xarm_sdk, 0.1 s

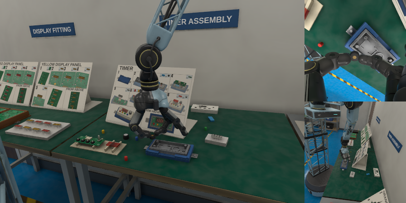R 397 118 855, 0 0 -100, 98 -22 0, 14, tips 0 -21 158, 30 110 168, 0 16 160, -30 111 167. Base. Camera 86 -453 1216, 46 82 -34, 86 -50 -5
arm.set_servo_cartesian([396.5, 118.4, 854.7, 179.9, 0.2, 77.6])
arm.set_gripper_position(77)
arm.move_thumb(0.0, -20.7, 157.9)
arm.move_index(30.3, 110.4, 167.7)
arm.move_middle(0.0, 16.3, 160.0)
arm.move_ring(-30.3, 110.6, 167.3)
base.move(0.0, 0.0, 0.0)

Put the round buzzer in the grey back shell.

arm.set_servo_cartesian([421.2, 100.4, 849.6, 180.1, -0.3, 63.6])
arm.set_gripper_position(0)
arm.move_thumb(0.0, -18.6, 157.0)
arm.move_index(30.3, 110.1, 167.9)
arm.move_middle(0.0, 12.6, 158.2)
arm.move_ring(-30.3, 111.1, 167.0)
